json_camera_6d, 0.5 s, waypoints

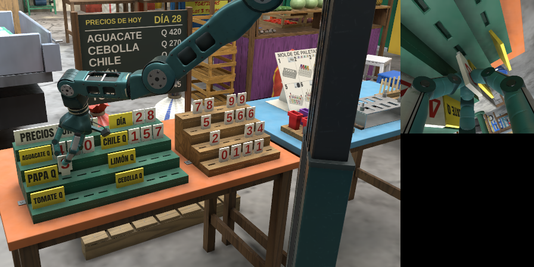R -412 77 1269, -35 93 12, -44 -5 -90, 2, tips 0 -7 151, 12 7 153, -6 3 151. Base. Camera 709, 2 -92 -39
{"arm": {"position": [-0.412, 0.077, 1.269], "rotation": [0.825, 0.368, -0.429, -0.442, -0.053, -0.896], "gripper": 0.002, "thumb": [0.000, -0.007, 0.151], "index": [0.012, 0.007, 0.153], "middle": [-0.006, 0.003, 0.151]}, "base": [0.000, 0.000, 0.000]}

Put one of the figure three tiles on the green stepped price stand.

{"arm": {"position": [-0.412, 0.095, 1.278], "rotation": [0.838, 0.342, -0.426, -0.437, -0.048, -0.898], "gripper": 0.003, "thumb": [0.000, 0.005, 0.144], "index": [-0.011, -0.006, 0.138], "middle": [0.012, -0.007, 0.138]}, "base": [0.000, 0.000, -0.001]}
